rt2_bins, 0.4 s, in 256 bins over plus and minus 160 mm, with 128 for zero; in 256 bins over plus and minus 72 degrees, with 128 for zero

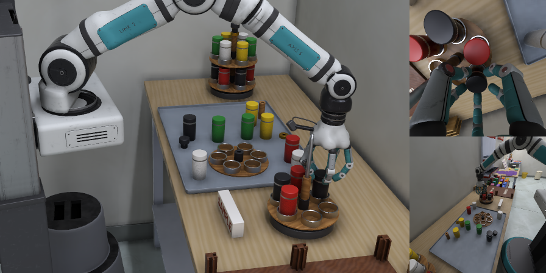R 645 -264 117, -4 -1 -100, 100 -6 -4, 47, tips 0 -32 146, 30 -10 146, 18 25 146, -18 25 146, -30 -10 146. Base. Camera -131 -1327 873, 34 82 -46, 93 -37 3

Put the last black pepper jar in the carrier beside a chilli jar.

0 128 129 136 128 128 128 171 128 127 128 129 128 129 128 129 129 127 129 129 127 127 129 128 128 128
